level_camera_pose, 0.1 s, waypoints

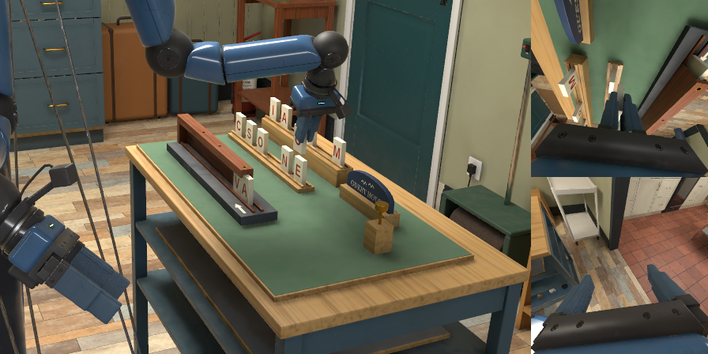R -164 497 818, 80 58 -11, 7 -28 -96, 94. L 110 563 1632, -15 93 33, -90 0 -43, 11. Base. Camera 720, 2 38 93, 100 -4 0
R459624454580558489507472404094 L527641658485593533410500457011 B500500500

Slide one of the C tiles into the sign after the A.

L523643645484593533410500457000
